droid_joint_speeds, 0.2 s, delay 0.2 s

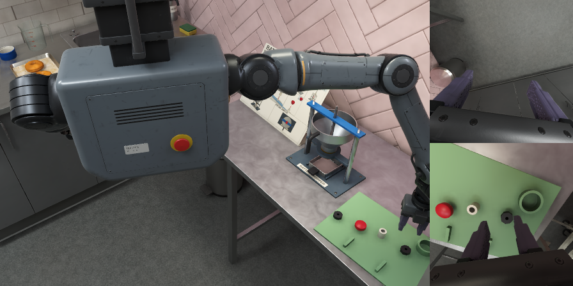R joints -27 89 -89 70 29 17 -51, -76 -733 108, 3 -1 -100, -50 -87 -1, 43. L joints 39 -2 -4 62 3 -100 2, 636 204 232, 0 0 -100, 0 100 0, 94. Torso joints 670. Base. Camera -749 -36 1159, 75 -10 -66, -17 -99 -3

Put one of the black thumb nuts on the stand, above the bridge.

[-0.03, -0.08, 0.00, -0.12, 0.06, 0.06, 0.07, 0.55, 0.00, 0.00, 0.00, 0.00, 0.00, 0.00, 0.00, 0.00, 0.000, 0.000, 0.000, 0.00]
